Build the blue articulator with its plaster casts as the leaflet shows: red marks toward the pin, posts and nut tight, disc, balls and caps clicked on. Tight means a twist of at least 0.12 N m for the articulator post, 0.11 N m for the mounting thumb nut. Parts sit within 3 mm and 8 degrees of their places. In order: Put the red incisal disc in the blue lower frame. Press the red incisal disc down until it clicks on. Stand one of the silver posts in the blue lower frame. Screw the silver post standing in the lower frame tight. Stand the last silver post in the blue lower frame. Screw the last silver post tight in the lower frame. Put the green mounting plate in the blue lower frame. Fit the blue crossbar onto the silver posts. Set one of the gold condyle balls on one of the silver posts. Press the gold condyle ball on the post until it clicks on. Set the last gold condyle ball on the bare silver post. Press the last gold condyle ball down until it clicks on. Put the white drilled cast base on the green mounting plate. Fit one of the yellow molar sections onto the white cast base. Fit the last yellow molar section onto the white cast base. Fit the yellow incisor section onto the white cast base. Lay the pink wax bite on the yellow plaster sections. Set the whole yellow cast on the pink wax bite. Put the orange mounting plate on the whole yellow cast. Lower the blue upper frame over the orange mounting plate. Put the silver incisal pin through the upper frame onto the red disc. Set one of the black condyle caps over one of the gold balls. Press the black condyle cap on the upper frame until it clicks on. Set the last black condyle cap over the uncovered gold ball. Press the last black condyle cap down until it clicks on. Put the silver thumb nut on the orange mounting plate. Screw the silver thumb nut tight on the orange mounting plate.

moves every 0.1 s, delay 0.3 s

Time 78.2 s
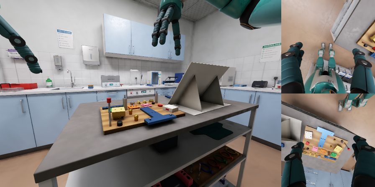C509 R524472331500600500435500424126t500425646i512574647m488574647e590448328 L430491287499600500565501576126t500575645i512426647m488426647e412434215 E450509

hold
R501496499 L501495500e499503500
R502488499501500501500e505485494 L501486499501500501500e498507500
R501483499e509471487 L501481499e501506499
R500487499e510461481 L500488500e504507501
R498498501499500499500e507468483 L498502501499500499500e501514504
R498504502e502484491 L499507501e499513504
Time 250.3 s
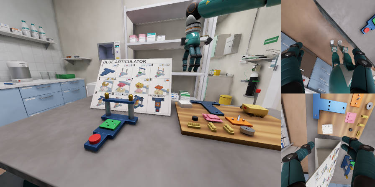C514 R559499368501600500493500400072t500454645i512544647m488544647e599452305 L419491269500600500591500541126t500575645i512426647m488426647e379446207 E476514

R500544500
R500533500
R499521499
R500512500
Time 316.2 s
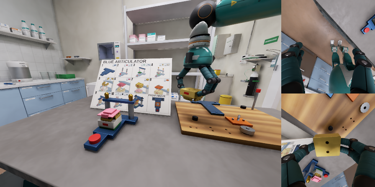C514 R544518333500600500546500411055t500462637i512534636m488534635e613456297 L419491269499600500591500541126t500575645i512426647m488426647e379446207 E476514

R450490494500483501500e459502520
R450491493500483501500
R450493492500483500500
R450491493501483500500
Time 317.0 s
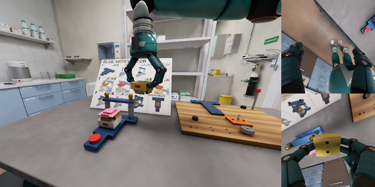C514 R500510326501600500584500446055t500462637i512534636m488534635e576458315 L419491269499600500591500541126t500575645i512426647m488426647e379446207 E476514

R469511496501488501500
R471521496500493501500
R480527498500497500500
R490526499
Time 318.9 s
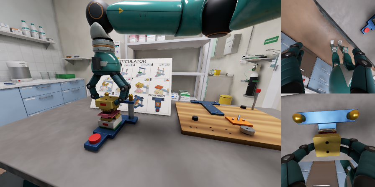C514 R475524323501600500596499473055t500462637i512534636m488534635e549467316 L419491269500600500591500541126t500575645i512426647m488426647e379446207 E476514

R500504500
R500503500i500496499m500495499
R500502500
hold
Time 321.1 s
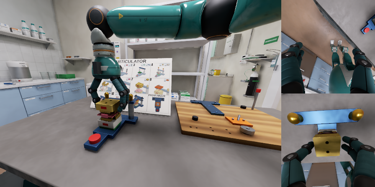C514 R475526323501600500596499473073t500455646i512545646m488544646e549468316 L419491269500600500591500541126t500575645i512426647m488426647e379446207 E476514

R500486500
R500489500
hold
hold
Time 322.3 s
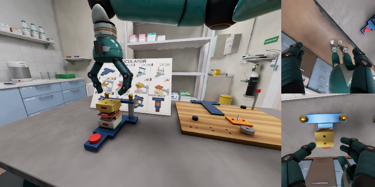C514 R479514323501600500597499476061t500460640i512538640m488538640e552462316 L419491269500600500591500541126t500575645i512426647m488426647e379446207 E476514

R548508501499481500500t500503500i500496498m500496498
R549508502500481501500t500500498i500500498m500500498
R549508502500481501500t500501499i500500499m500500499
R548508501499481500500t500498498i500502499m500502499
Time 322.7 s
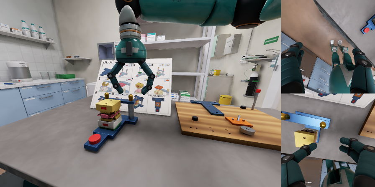C514 R497515323501600500600499501057t500462638i512537639m488536639e570462316 L419491269500600500591500541126t500575645i512426647m488426647e379446207 E476514

R548508501499482500500
R548508501500482500500
R548508501500481500500
R548508502500481500500
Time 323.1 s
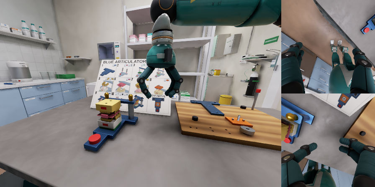C514 R518519324500600500595500531055t500464637i512536638m488536637e592462310 L419491269500600500591500541126t500575645i512426647m488426647e379446207 E476514

R548508502500481500500
R548509501500481500500
R548509501500482499500
R548508502500482499500
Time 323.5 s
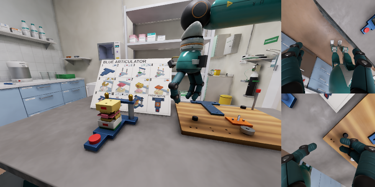C514 R540523325500600500583500556057t500463636i512537637m488536637e610460299 L419491269500600500591500541126t500575645i512426647m488426647e379446207 E476514

R549508502500481500500
R549508502500481500500
R548508502500481500500
R547508502501481500500
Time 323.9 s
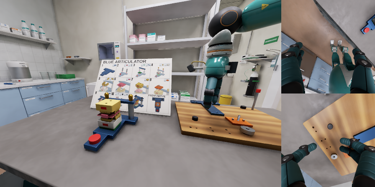C514 R562526326500600500564500577057t500463636i512537637m488537637e623454286 L419491269500600500591500541126t500575645i512426647m488426647e379446207 E476514

R544508501501482500500
R532510501500487499500
R519512501500493499500
R508512501500497500500
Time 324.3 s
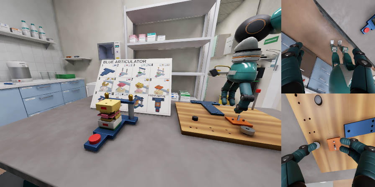C514 R583530327500600500539500592057t500463636i512537637m488537637e629447273 L419491269500600500591500541126t500575645i512426647m488426647e379446207 E476514

R503510500
R500506500
hold
R500501500
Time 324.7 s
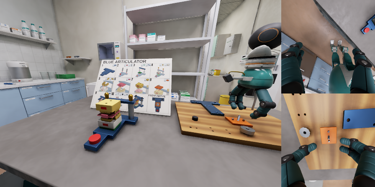C514 R593535327501600500526500597057t500463636i512537637m488537637e630445270 L419491269500600500591500541126t500575645i512426647m488426647e379446207 E476514

hold
hold
hold
hold
R500510501t500501499i500499500m500499500
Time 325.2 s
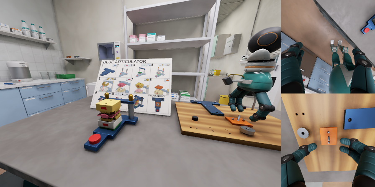C514 R593537327501600500526500597057t500463636i512537637m488537637e630446270 L419491269500600500591500541126t500575645i512426647m488426647e379446207 E476514

R500519502t500504499i500497500m500497500
R500519502t500501498i500499500m500499500
R500513501t500502500i500498500m500498500
R500508500t500504499i500497499m500497499
R500504500t500506499i500495499m500495499
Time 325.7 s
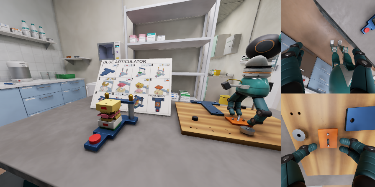C514 R593542327501600500526500597053t500465635i512535637m488535637e630447272 L419491269500600500591500541126t500575645i512426647m488426647e379446207 E476514

R500504499i500496499m500496499
Rt500504499m500497499
Rt500503499i500498499
Ri500498499m500498499
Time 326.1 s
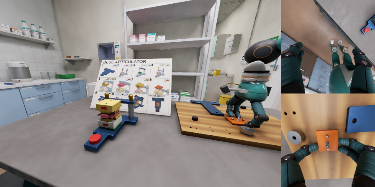C514 R593544328501600501526499597048t500468634i512533636m488532636e630449274 L419491269500600500591500541126t500575645i512426647m488426647e379446207 E476514

Rt500504498i500498499m500497499
R500503499t500506498i500496499m500496499
R500504499t500506498m500496499
Rt500507497i500496498m500495498
R500504499
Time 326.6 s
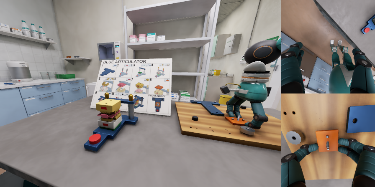C514 R593545328501600501526499597046t500468633i512532635m488532635e630449274 L419491269500600500591500541126t500575645i512426647m488426647e379446207 E476514

Ri500496498m500495498
Rt500506497m500495498
hold
hold
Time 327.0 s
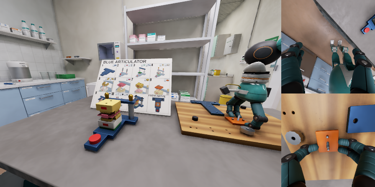C514 R593545328501600501526499597046t500468632i512531633m488531633e630449274 L419491269500600500591500541126t500575645i512426647m488426647e379446207 E476514

hold
R500499500i500495498m500495498
R500494500
R498485500
R494477499
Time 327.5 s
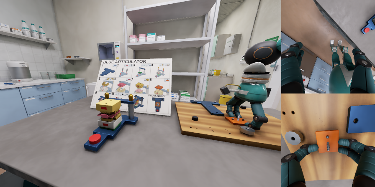C514 R593545328501600501526499597045t500469631i512531633m488531632e630449274 L419491269500600500591500541126t500575645i512426647m488426647e379446207 E476514

R481472499
R467471499
R456478498
R451486498
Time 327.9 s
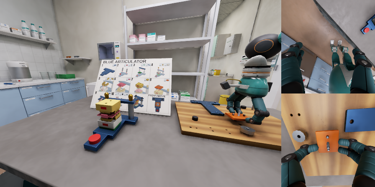C514 R592539327501600500526499597045t500469631i512531632m488531632e630447272 L419491269500600500591500541126t500575645i512426647m488426647e379446207 E476514

R449490498e487515528
R449491497e480513532
R448490498
R449490497
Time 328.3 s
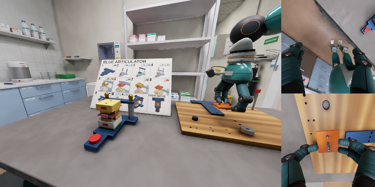C514 R574530327501600501526499596045t500469631i512531632m488531632e628451278 L419491269500600500591500541126t500575645i512426647m488426647e379446207 E476514

R449491497499500501500
R449491498
R449491498
R449490498500500500500
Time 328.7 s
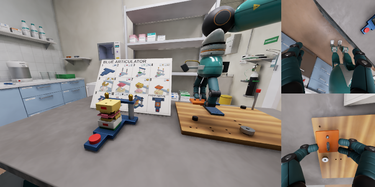C514 R551525325501600501526499596045t500469631i512531632m488531632e618457293 L419491269499600500591500541126t500575645i512426647m488426647e379446207 E476514

R449490498
R449491498e453502522
R449491498
R449490498501500500500
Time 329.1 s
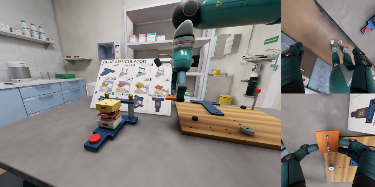C514 R528521324500600500527500596045t500469631i512531632m488531632e601462306 L419491269499600500591501541126t500575645i512426647m488426647e379446207 E476514

R449490498
R448491498
R448492498
R451495498t500507498
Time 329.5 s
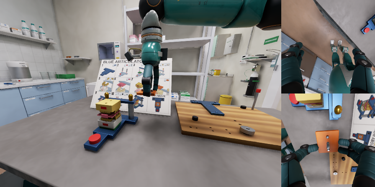C514 R505516323500600500527500596045t500469631i512531632m488531632e579463314 L419491269499600500591501541126t500575645i512426647m488426647e379446207 E476514

R465506498
R480517499
R491517500
R497511500
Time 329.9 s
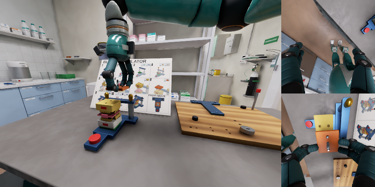C514 R483513322501600500527500596045t500469631i512531632m488531632e557463316 L419491269499600500591501541126t500575645i512426647m488426647e379446207 E476514

R500506500
hold
R500501500
hold
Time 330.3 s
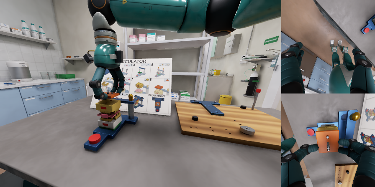C514 R477519322500600500527499596045t500469631i512531632m488531632e551466316 L419491269500600500591500541126t500575645i512426647m488426647e379446207 E476514

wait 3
R500501500501501500500
R500503500502501500500
R499505499502501500500
R499505499502500500500
